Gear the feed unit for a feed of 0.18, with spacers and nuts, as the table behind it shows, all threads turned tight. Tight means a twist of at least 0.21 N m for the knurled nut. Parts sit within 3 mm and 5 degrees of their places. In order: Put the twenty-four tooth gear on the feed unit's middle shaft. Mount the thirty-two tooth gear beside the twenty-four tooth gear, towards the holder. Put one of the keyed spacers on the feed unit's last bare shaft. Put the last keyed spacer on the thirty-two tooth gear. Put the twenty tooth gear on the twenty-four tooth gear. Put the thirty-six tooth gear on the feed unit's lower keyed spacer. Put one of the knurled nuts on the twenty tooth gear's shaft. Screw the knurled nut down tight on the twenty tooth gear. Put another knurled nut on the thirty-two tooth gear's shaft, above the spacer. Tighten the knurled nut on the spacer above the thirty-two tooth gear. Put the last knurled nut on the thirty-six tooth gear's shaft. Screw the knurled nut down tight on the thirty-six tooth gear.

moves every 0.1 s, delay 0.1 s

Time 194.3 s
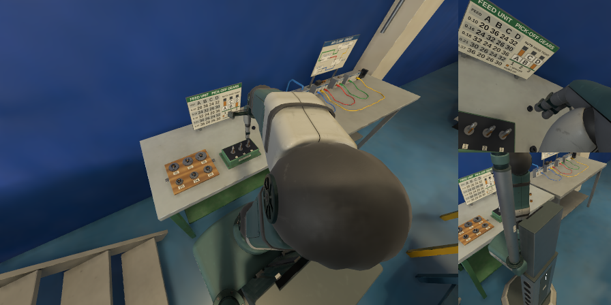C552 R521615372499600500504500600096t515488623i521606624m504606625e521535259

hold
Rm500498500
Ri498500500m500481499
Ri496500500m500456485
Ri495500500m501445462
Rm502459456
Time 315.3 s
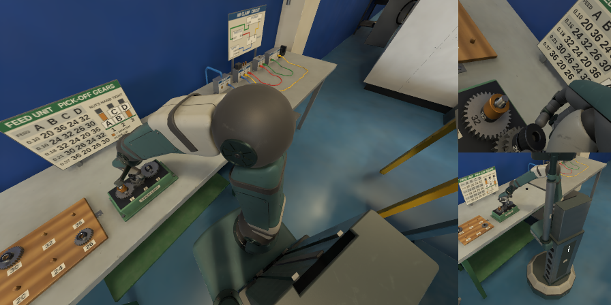C552 R410631321500600500408500540022t517521607i517571608m507545562e508534282

Rm500498507
Rm500498508
Rm500500506
R500500495500499500500m500501505
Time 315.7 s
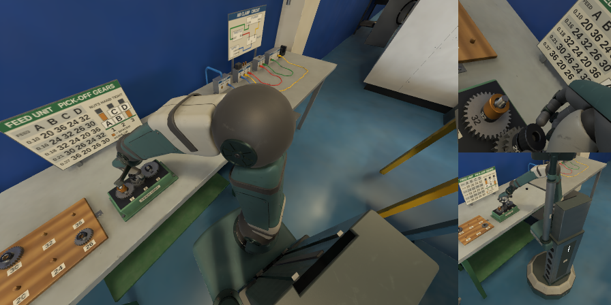C552 R410631321500600500408500540021t517521607i517572608m507543570e508534282

R500502485500497500500
R504502489
R509501502500501500500
R513500512500504500500
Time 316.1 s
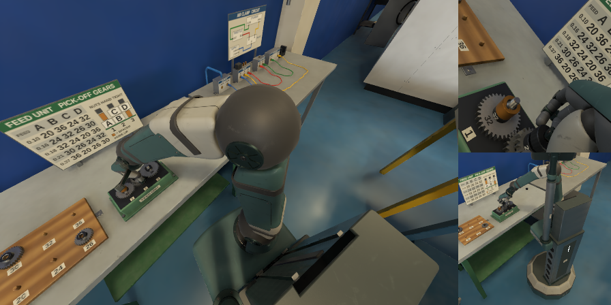C552 R411631318500600501408499538022t517521607i516573608m506544574e509534281

R517501516499506500500
R506501518i501494499
R483500518500502500500i501493498
R474500508500499500500
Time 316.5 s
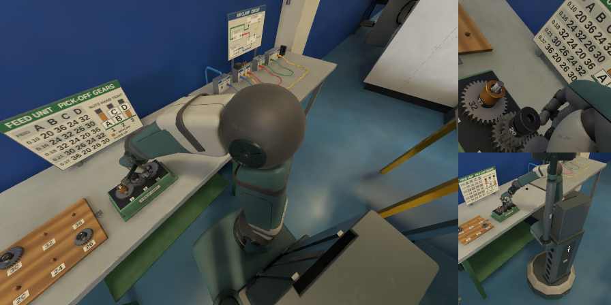C552 R413631325499600500410499544022t517521607i517573608m506544574e510534281

R486501491500497500500i500500499
R493499481500495501500i500501501
R487500481500495500500t505503499i500501501
R496500483500496500500t505504498
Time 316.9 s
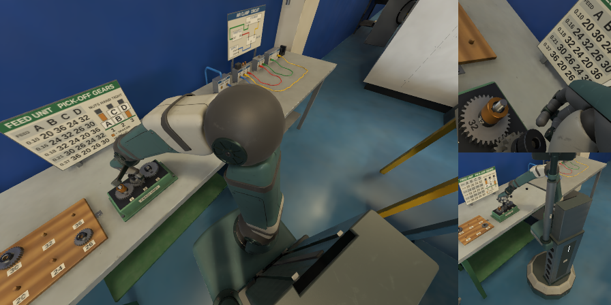C552 R407632321500600500408500539025t514518608i517572607m506544574e505535283

R518501484
R526500493500501500500
R515499509500503500500t499500500
R507501520500505500500
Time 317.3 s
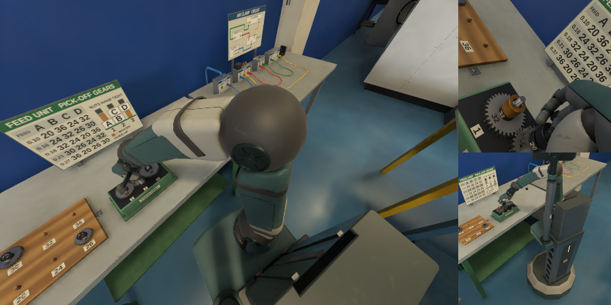C552 R412631317499600501407499538022t518522606i518575609m506544574e510534281

R515501523499506500500i499496499
R506500520499505500500i499494498
R482501518i500492498
R474501508500499500500
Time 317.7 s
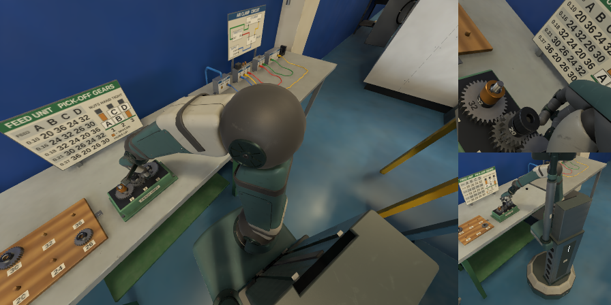C552 R413631325499600500410499544021t517522606i517573607m506544574e510534282

R486501492500496500500i500500501
R493499481500495501500t502502500
R487500480500495501500i500502500
R495500482500496500500t505503499i500501500
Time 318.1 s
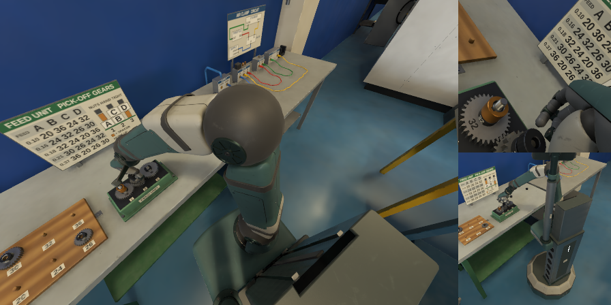C552 R407632321500600500408500539024t514519608i517571608m506544574e505535283

R517500484t503504498
R527500493500501500500t501502499
R516499509500504500500t499500500
R507501520500505499500
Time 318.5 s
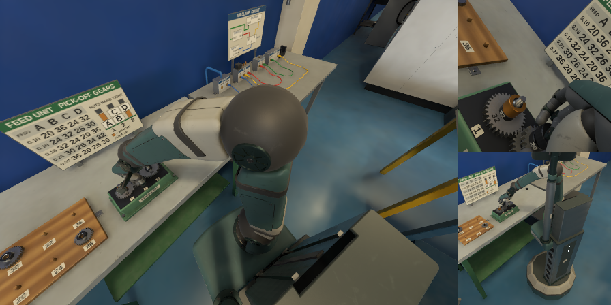C552 R412632317499600501407499537022t518522606i518575608m506544574e510534281

R514502523499506500500i499496499
R506501521500505500500i499494499
R483501518i500492498
R474501508500499500500i500496499
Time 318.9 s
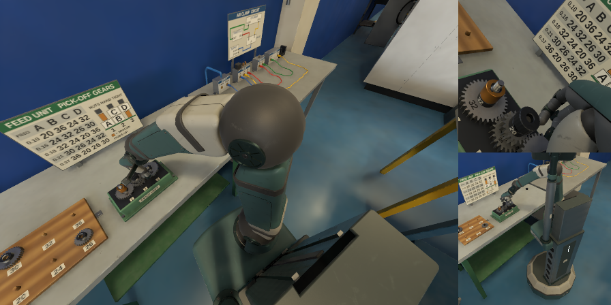C552 R413632325500600501410499544022t517521606i517573608m506544574e510534282

R486501491500497500500i499500500
R493498481500495501500i500502501
R486499480500495500500
R495500482500496500500t504503498i500501500
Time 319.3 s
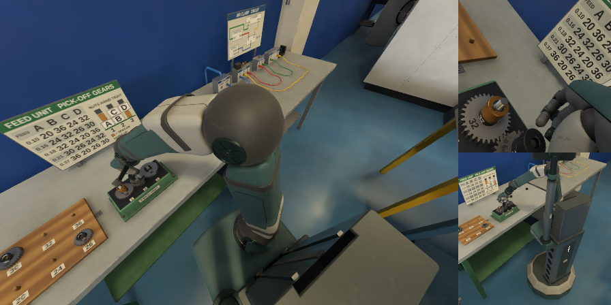C552 R407632321500600500408500539024t515519608i517572608m506544574e505535283

R517501484t502504498
R527500493500501500500t501502499
R515499509500504500500t499500500
R507501520500505500500
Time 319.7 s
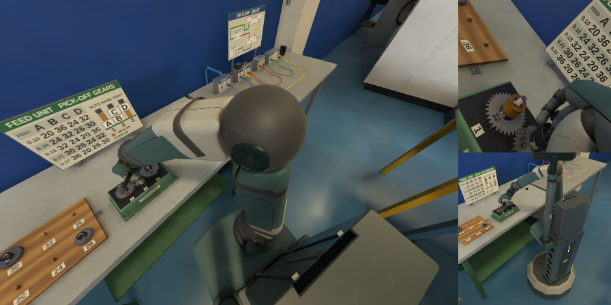C552 R412632317499600501407499537022t518522606i518575608m506544574e510534281

R514501523499506500500i499496499
R506500520499505500500i499494499
R483501518i500492498
R474501508500499500500i500496499
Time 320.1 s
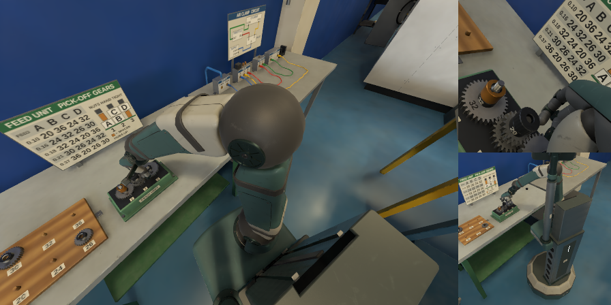C552 R413632325499600500410499544022t516521606i516573608m506544574e510534282

R485501492500496500500i499500500
R493499481501495501500t502502500i500501501
R487500480500495501500t506502500
R495500482500496500500t506503499i500501500
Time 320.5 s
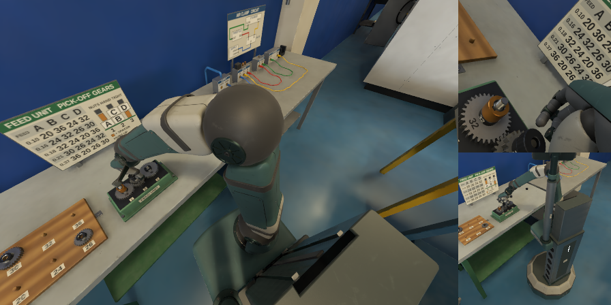C552 R407632321500600501408499539024t514519608i517572608m506544574e504535283

R517501484t503504498
R527500493500501500500t501502499
R515499509500504500500t499500500
R507501520500505499500
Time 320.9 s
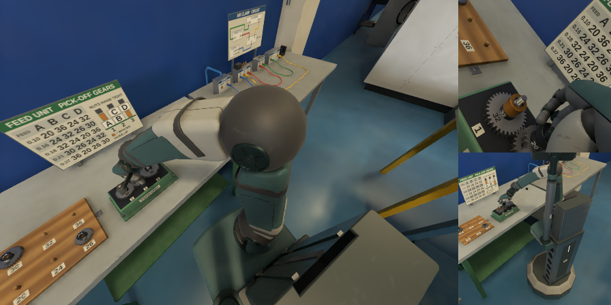C552 R412632317499600501407499537022t518522606i518575608m506544574e510534281

R514501523499506499500i499496499
R506500521499505500500i499494499
R483500518i500492499
R474501508500499500500
